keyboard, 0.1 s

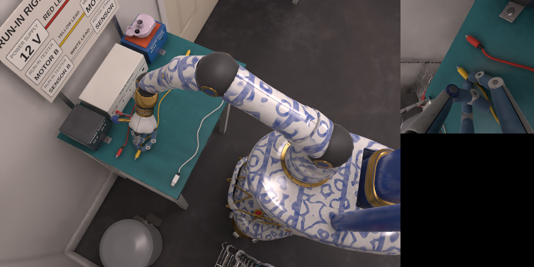R -236 1004 286, -23 78 -58, 29 62 73, 17, tips 0 29 103, 10 5 147, -9 5 147. Base. Camera 1021, -2 95 32, 100 2 0

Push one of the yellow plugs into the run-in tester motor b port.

> x7 middle -1 1 1
